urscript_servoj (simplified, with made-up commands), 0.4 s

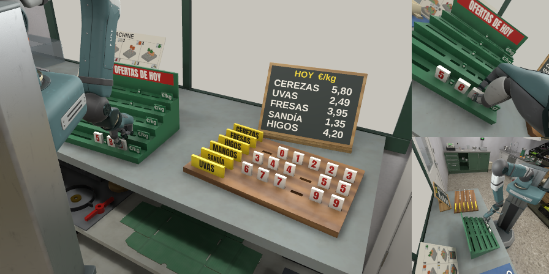R joints 15 67 135 -68 16, 427 -75 50, 20 11 -97, 88 -46 13, 0, tips 16 37 124, 16 57 125, 6 44 67. Torso joints 844. Base. Camera -441 -326 567, 87 -1 -49, 0 -100 2
servoj([0.2637, 1.1621, 2.3647, -1.1788, 0.2721])
rq_move(255)
set_thumb([0.016, 0.037, 0.124])
set_index([0.016, 0.057, 0.125])
set_middle([0.006, 0.044, 0.067])
set_torso([0.844])
set_base([0.000, 0.000, 0.0000])

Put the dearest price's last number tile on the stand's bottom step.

servoj([0.2632, 1.1620, 2.3640, -1.1783, 0.2731])
rq_move(242)
set_thumb([0.015, 0.032, 0.124])
set_index([0.016, 0.061, 0.126])
set_middle([0.006, 0.044, 0.066])
set_base([0.000, 0.000, 0.0002])
